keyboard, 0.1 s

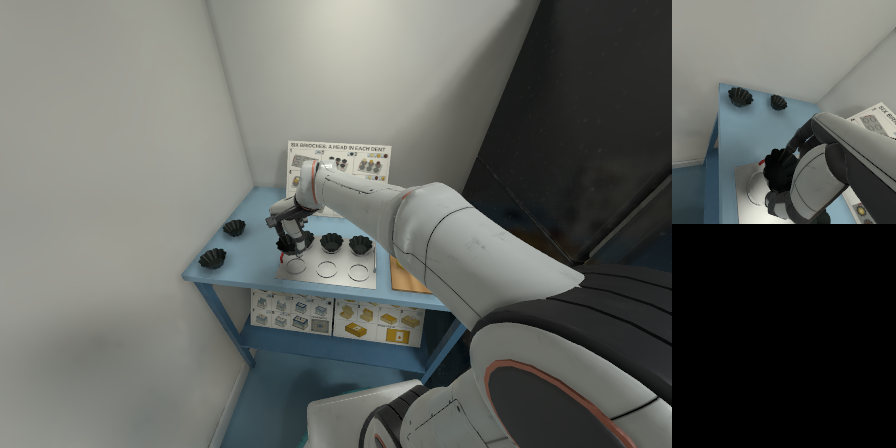R -138 475 490, -1 100 0, -66 -1 75, 41, tips 21 22 176, 21 108 178, 9 62 97, -14 58 87, -30 57 78. Base. Head -10 39. Camera 1441, 0 63 78, 100 0 0

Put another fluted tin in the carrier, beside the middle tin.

> d23 f1 s2 x15
